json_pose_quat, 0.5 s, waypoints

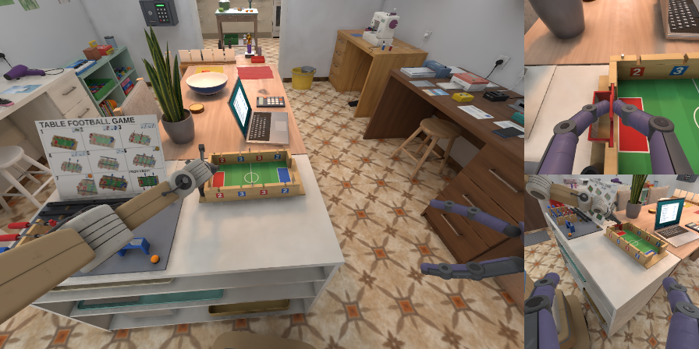R 320 -272 321, 42 79 -46, 89 -45 3, 126, tips 0 -74 146, 0 74 147. L 668 297 89, 74 23 -63, 26 -96 -4, 0, tips 0 8 146, 0 -8 147. Base. Head 7 45. Camera 99 8 652, 70 9 -71, 12 -99 0
{"right": {"position": [0.320, -0.272, 0.321], "rotation": [0.261, -0.722, -0.454, -0.452], "gripper": 0.126, "thumb": [0.000, -0.074, 0.146], "index": [0.000, 0.074, 0.147]}, "left": {"position": [0.668, 0.297, 0.089], "rotation": [0.074, -0.896, -0.111, -0.424], "gripper": 0.000, "thumb": [0.000, 0.008, 0.146], "index": [0.000, -0.008, 0.147]}, "base": [0.000, 0.000, 0.000], "head": [0.122, 0.782]}

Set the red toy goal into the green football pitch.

{"right": {"position": [0.321, -0.272, 0.320]}, "left": {"position": [0.668, 0.298, 0.088], "rotation": [0.070, -0.898, -0.113, -0.419], "gripper": 0.015, "thumb": [0.000, 0.016, 0.146], "index": [0.000, -0.016, 0.146]}}
